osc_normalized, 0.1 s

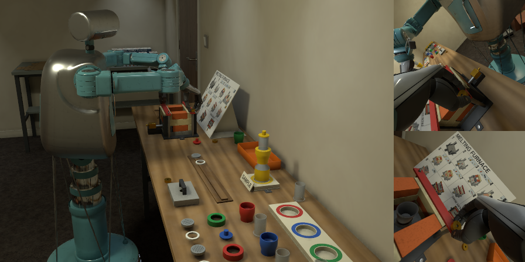R 536 110 146, 0 0 -100, 94 35 0, 18, tips 11 29 124, 22 62 125, 5 62 125. L 414 301 147, 0 -1 -100, 16 99 -1, 16, tips 21 -30 124, 21 -62 126, 4 -61 125. Base. Camera 134 -1804 699, 20 92 -32, 98 -22 -1

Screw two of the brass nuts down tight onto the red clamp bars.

[0.000, 0.000, 0.000, 0.000, 0.000, 0.000, 0.95, 0.000, 0.000, 0.000, 0.000, 0.000, 0.000, 0.000, 0.000, 0.000, 0.004, -0.002, 0.000, -0.007, -0.001, -0.024, 0.99, 0.000, 0.000, 0.000, 0.000, 0.000, 0.000, 0.000, 0.000, 0.000, 0.000, 0.000, 0.000]
